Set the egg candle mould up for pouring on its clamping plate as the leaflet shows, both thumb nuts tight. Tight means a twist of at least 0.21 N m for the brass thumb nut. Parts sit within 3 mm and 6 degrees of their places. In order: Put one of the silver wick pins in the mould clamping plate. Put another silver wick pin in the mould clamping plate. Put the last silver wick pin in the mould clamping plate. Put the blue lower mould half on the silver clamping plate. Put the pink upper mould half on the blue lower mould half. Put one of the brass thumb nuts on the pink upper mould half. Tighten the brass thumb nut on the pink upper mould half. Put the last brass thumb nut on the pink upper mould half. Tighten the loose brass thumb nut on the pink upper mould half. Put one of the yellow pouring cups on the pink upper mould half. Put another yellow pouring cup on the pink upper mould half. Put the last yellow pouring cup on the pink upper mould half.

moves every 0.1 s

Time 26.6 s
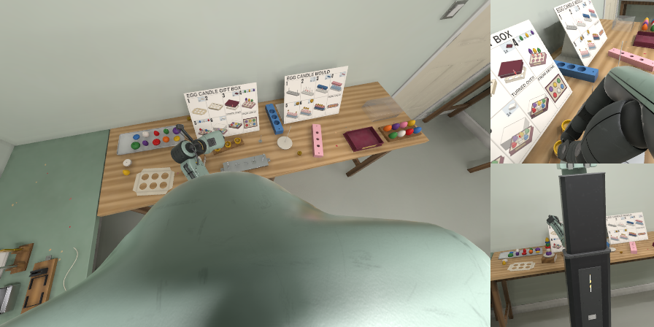C564 R459670371480581555594500534000t519544649i523561650m508553585r486549576e488658258

R546520486501514500500
R544521485500514500500
R543523485500514499500
R542525485500513499500
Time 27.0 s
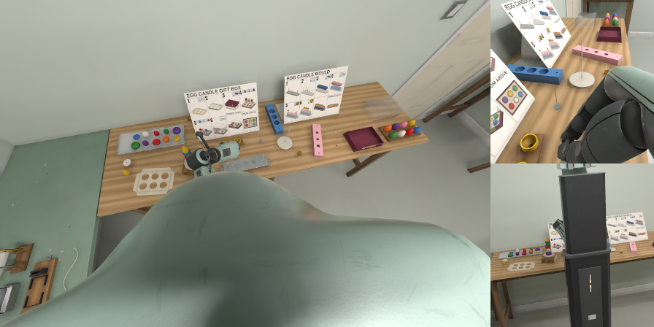C564 R480680364491580559599500514000t519544649i523561650m508553585r486549576e494659249

R540526485501512500500
R536527487501511500500
R527527489500509499500
R518526492500507499500
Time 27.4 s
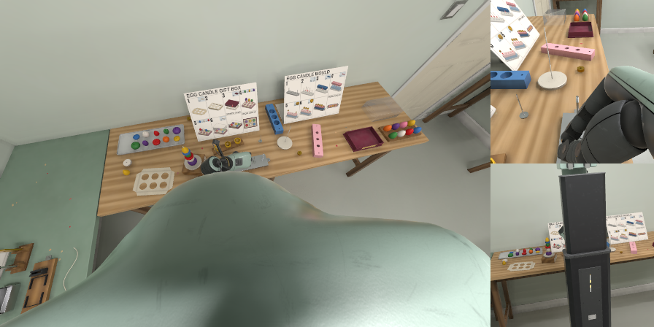C564 R496692359501580560600500498000t519544649i523561650m508553585r486549576e497659242

R510521496
R504515499t500506499i500501500
R501508499499501500500i500501500
Rm500500501r500500501
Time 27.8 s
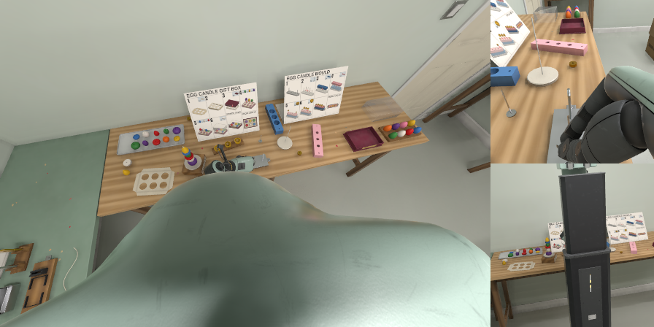C564 R499699357503580560600500495000t519546649i523559649m508553585r486549576e498659241

R500500500i499502501
Rt501505499m500500502r500500502
Rm500500502r500500502
Rt501505499i500499500
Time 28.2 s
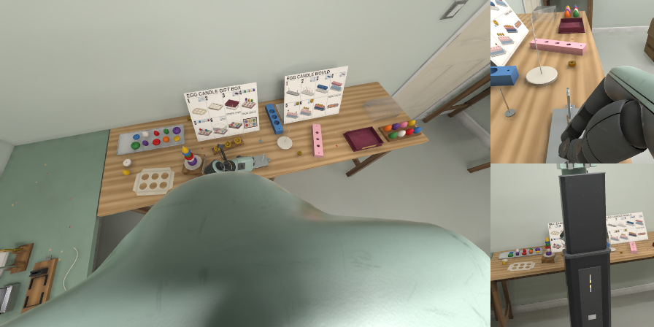C564 R499699357503580560600500494000t519547649i522562650m508553587r486549578e498659241

hold
hold
Rt501505499i501496499m500500499r500500499
R501501501m500500498r500500498
R503502501
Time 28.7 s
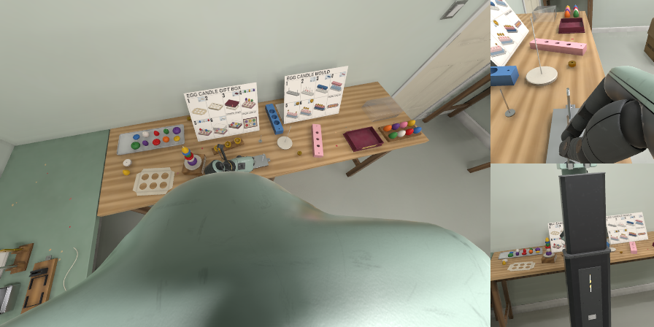C564 R499699358503580560600500494000t519548649i523563651m508553587r486549578e498659242

R505503501t501503499i500497499
R504504501i500498499
R502504501m500500501r500500501
Rt501503499m500500502r500500502
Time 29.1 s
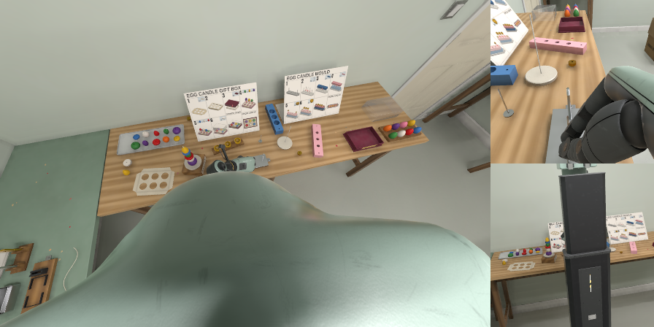C564 R501701358503580560600500494000t518546649i523561650m508553586r486549577e498659241

Ri500501500
Rm500500502r500500502
Rt501505499
hold
Rm500500501
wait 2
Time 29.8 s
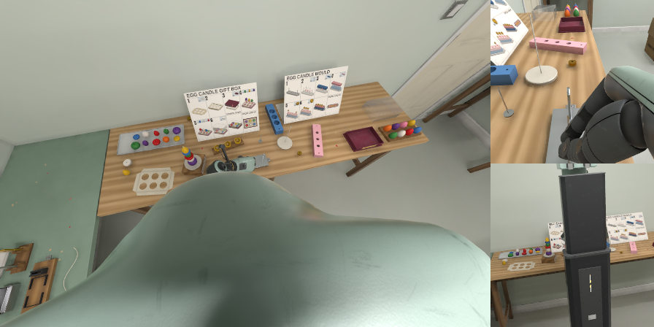C564 R501701358503580560600500494000t518546650i523560650m508552589r486549579e498659241

R502502500
R503505501
R503505501
R501503501
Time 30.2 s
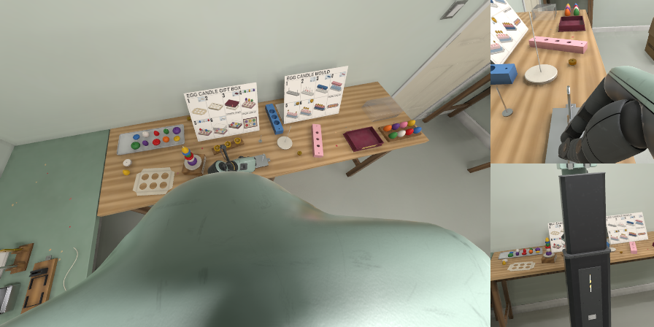C564 R502702358503580560600500495000t518546650i523560650m508552589r486549579e498659241

R500502500
R500502500
R500503500
R500503500
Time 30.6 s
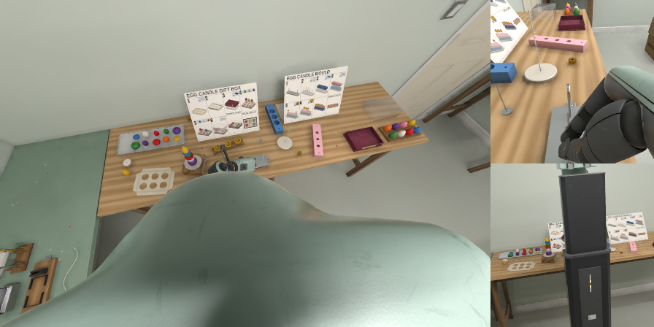C564 R502703358503580560600500494000t518546650i523560650m508552589r486549579e498659242

Rt501503499i499503501
R500501500500501500500t501498499i498509501
Rt501493499i499508500
R500500500500499500500t501491499i499512500
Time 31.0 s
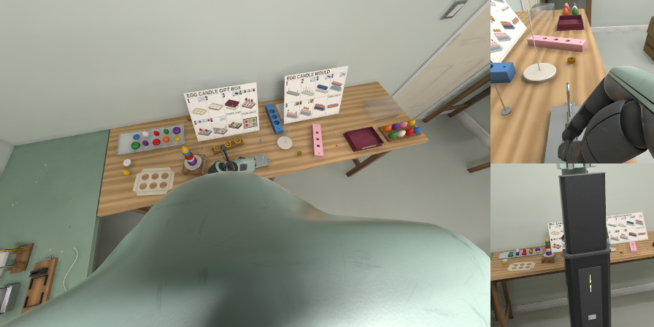C564 R502704358504580560600500494000t519543649i522566651m508552589r486549579e497659242

R500496500t500493500i498512500
R500491499i499507499
R500486496
R500481492i500499499
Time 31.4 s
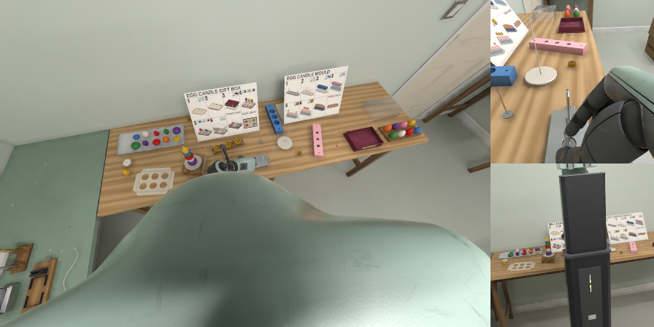C564 R502699357503580560600500495007t519537649i521574650m508553590r486549579e498659241

R499481486
R499486481
R499491482
R500496486
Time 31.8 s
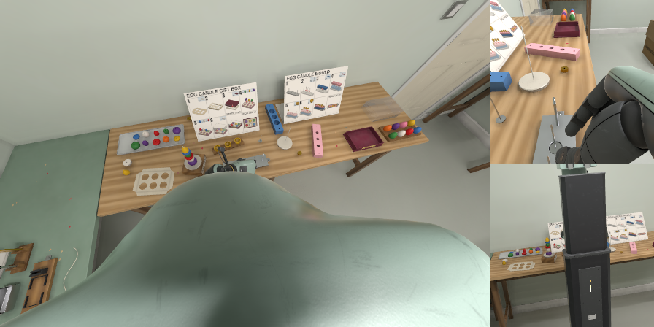C564 R501693350503580560600500495007t519537649i521574650m508553590r486549579e500658235

R500499492
hold
hold
R497493500
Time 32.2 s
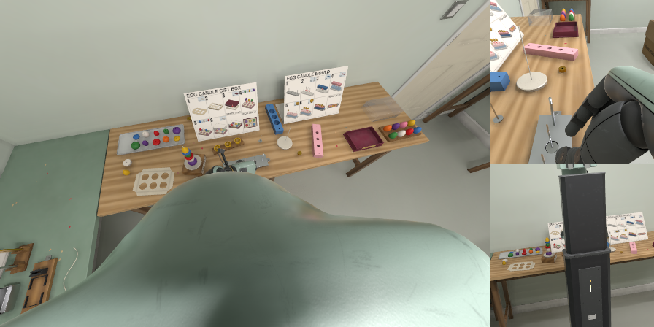C564 R501693348503580560600500495007t519537649i521574650m508553590r486549579e501658233

R494484499500498500500
R489477499499495500500
R482473498498493500500
R474468498498490500500
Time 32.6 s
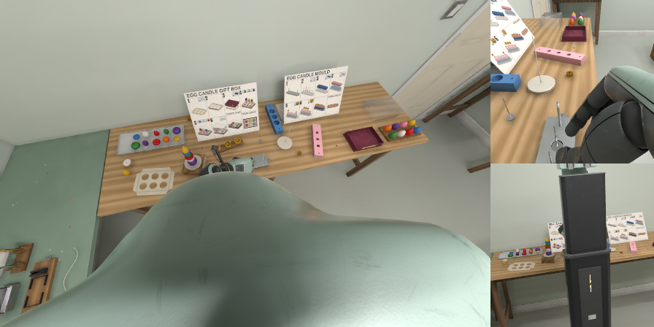C564 R494682347498581559600500503007t519537649i521574650m508553590r486549579e502658234

R469464498498487500500
R467464497498486500500
R468466497498487500500
R472470497499489500500
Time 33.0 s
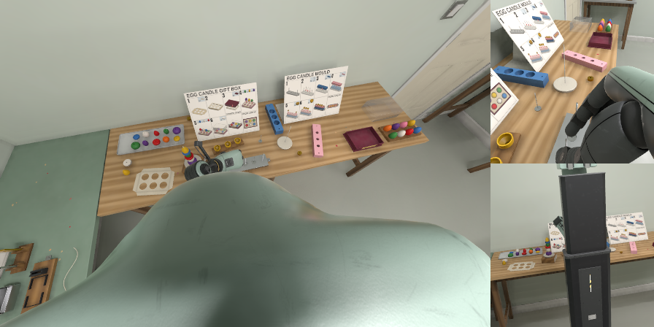C564 R480667346488583555597500522007t519537649i521574650m508553590r486549579e501658238

R476476498499490500500
R483483499499493500500
R489488500500495500500
R494494500
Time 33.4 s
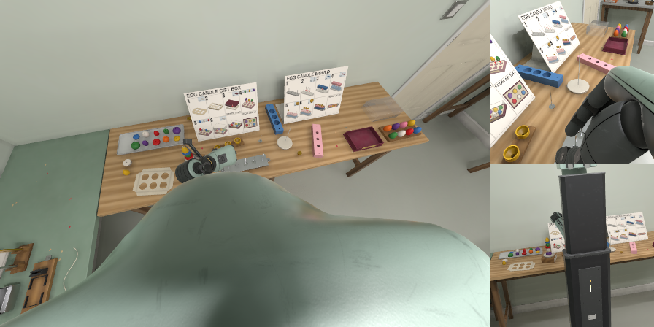C564 R473660345483583553595499532007t519537649i521574650m508553590r486549579e499659242

hold
hold
hold
B500500499
B500500495
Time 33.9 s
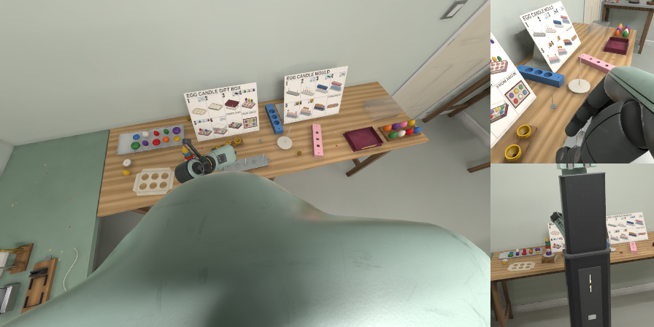C564 R473660345483583553595499532007t519537649i521574650m508553590r486549579e499659243

B500500489
B500500483
B500500478
R501500500 B500500472
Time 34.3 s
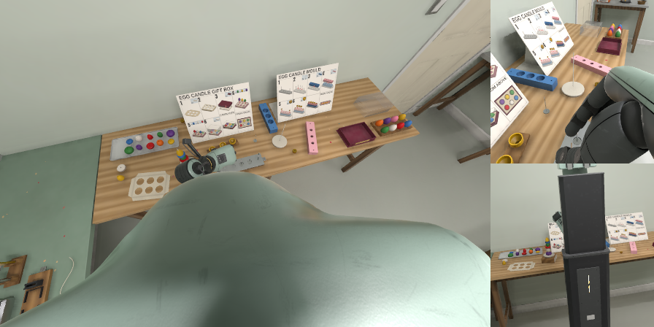C564 R473660345483583553595499532007t519537649i521574650m508553590r486549579e499659243

B500500467
B500500463
B500500458
B500500453
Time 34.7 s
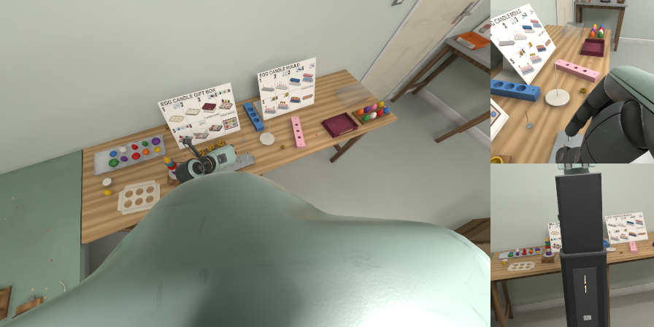C564 R473660345483583553595499532007t519537649i521574650m508553590r486549579e499659242

B500500450
B500500447
R501500500 B500500443
B500500439
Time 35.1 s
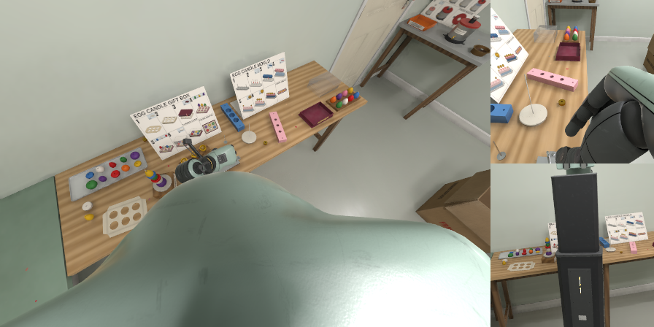C564 R473660345483583553595499532007t519537649i521574650m508553590r486549579e499659242

B500500437
B500500435
B500500434
B500500432
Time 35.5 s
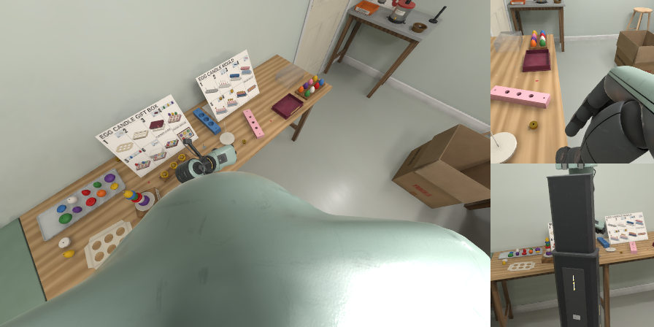C564 R473660345483583553595500532007t519537649i521574650m508553590r486549579e499659242

B500500431
B500500431
B500500432
B500500432
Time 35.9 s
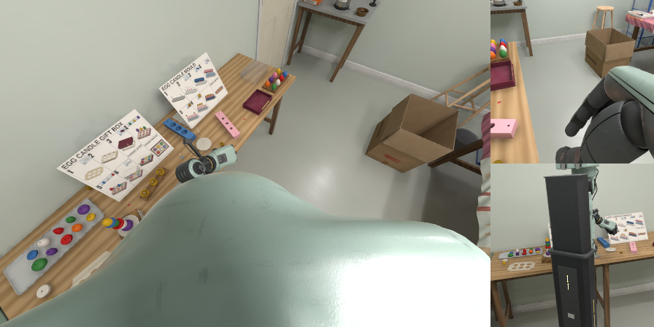C564 R473660345483583553595500532007t519537649i521574650m508553590r486549579e499659242

B500500433
B500500435
B500500437
B500500439
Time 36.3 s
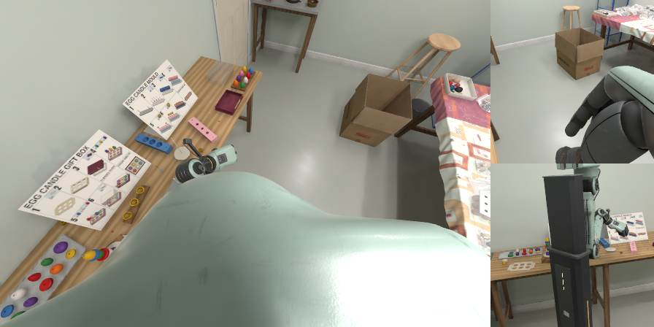C564 R473660345483583553595500532007t519537649i521574650m508553590r486549579e499659242

B500500442
B500500445
B500500450
B500500453
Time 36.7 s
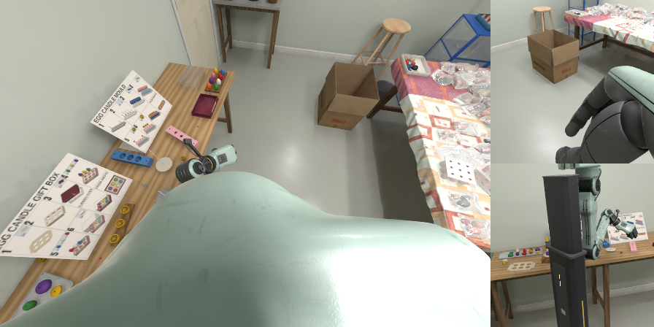C564 R473660345483583553595500532007t519537649i521574650m508553590r486549579e499659242

B500500457
B500500462
B500500468
R499500500 B500500472
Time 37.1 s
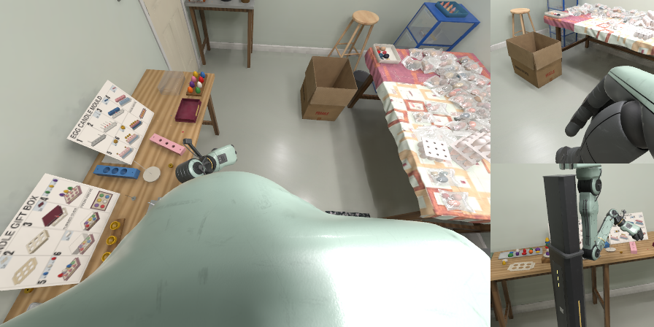C564 R473660345483583553595500532007t519537649i521574650m508553590r486549579e499659242

B500500477
B500500483
R499499499 B500500488
B500500494
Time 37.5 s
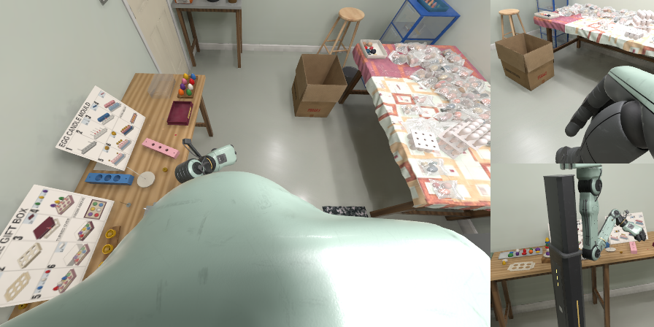C564 R473659345483583553595500532007t519537649i521574650m508553590r486549579e499659242

R500500500
hold
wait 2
B502500500
B507500499
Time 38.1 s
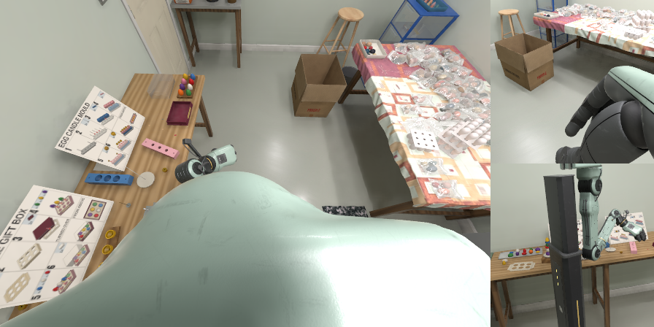C564 R473659345483583553595500532007t519537649i521574650m508553590r486549579e499659243

B514500498
B521500498
B528500498
B535500497
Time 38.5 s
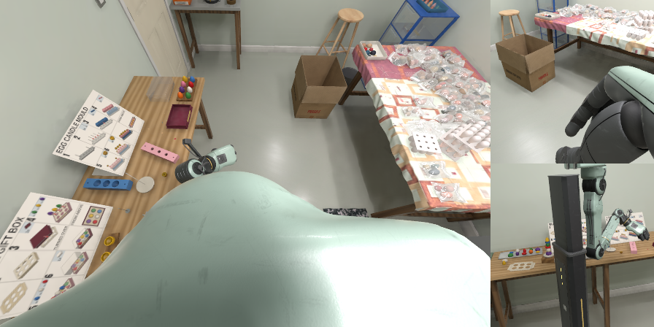C564 R473659345483583553595499532007t519537649i521574650m508553590r486549579e499659243

B541500496
B546500496
B551500495
B555500494
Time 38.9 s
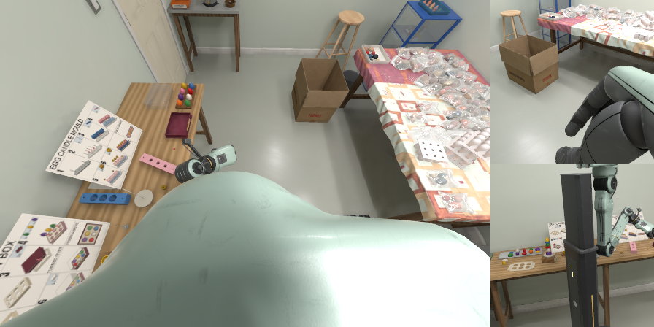C564 R473659345483583553595499532007t519537649i521574650m508553590r486549579e499659243

B558500494
B561500495
B562500494
B562499494
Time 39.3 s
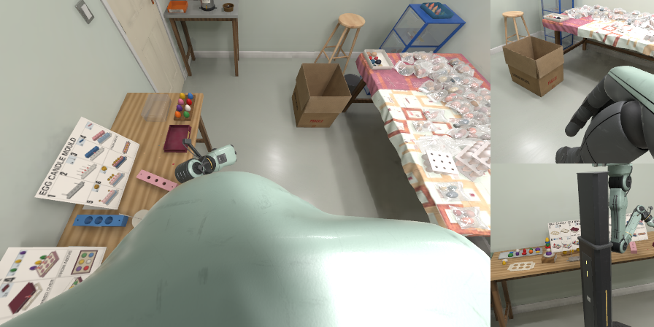C564 R473660345483583553595499532007t519537649i521574650m508553590r486549579e499659242

B562499494
B561500496
B558500497
B555500495
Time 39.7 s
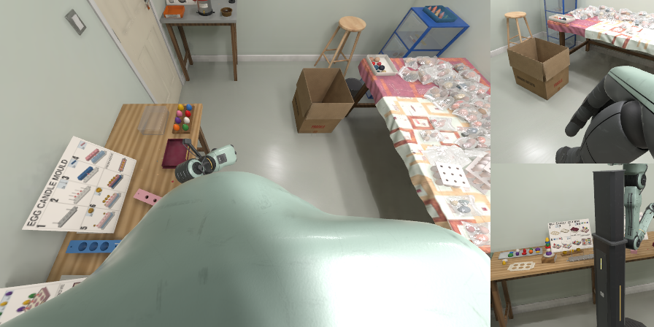C564 R473660345483583553595500532007t519537649i521574650m508553590r486549579e499659242

B551500495
B547500495
B541500496
B535500497
